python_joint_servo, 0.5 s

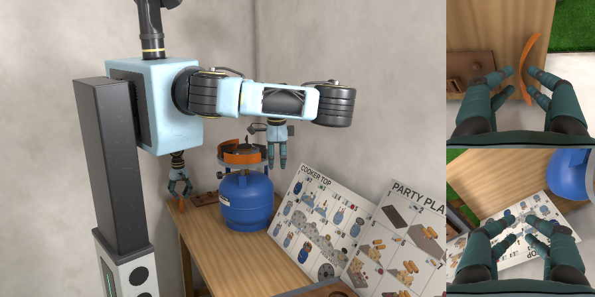R joints 81 47 -91 123 -101 84 -153, 383 -117 1041, 3 4 -100, 65 76 6, 15, tips 19 -16 131, 19 15 131, -19 15 131, -19 -15 131. L joints 61 68 -124 87 75 -30 15, 310 433 757, 0 0 -100, -97 26 0, 20, tips 19 18 131, 19 -18 131, -19 -18 131, -19 18 131. Torso joints 830. Base. Camera -391 -957 1466, 53 79 -31, 82 -57 -5
right.servo_j([1.406, 0.818, -1.593, 2.148, -1.768, 1.461, -2.664])
right.gripper.move(0.015)
right.move_thumb(0.019, -0.016, 0.131)
right.move_index(0.019, 0.015, 0.131)
right.move_middle(-0.019, 0.015, 0.131)
right.move_ring(-0.019, -0.015, 0.131)
left.servo_j([1.070, 1.193, -2.161, 1.512, 1.317, -0.522, 0.263])
left.gripper.move(0.020)
left.move_thumb(0.019, 0.018, 0.131)
left.move_index(0.019, -0.018, 0.131)
left.move_middle(-0.019, -0.018, 0.131)
left.move_ring(-0.019, 0.018, 0.131)
torso.move(0.830)
base.move(0.000, 0.000, 0.000)

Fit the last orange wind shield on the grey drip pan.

right.move_index(0.019, 0.016, 0.131)
left.servo_j([1.044, 1.162, -2.159, 1.473, 1.329, -0.499, 0.261])
left.gripper.move(0.018)
left.move_thumb(0.019, 0.016, 0.131)
left.move_index(0.019, -0.015, 0.131)
left.move_middle(-0.019, -0.016, 0.131)
left.move_ring(-0.019, 0.016, 0.131)
